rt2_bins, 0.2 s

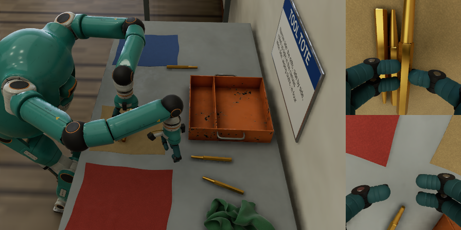R 639 -275 60, -1 0 -100, -50 87 0, 28, tips 0 -23 130, 12 22 131, -12 22 131. L 442 -124 36, 0 0 -100, 100 8 0, 8, tips 0 14 130, 12 -11 131, -12 -11 132. Base. Camera 760 -1021 1022, -11 69 -71, 99 15 0

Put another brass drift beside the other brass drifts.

0 128 128 128 128 128 128 198 128 128 128 128 128 128 128 128 128 130 122 125 128 129 129 255 128 128 128 128 128 128 128 128 128 128 128 128
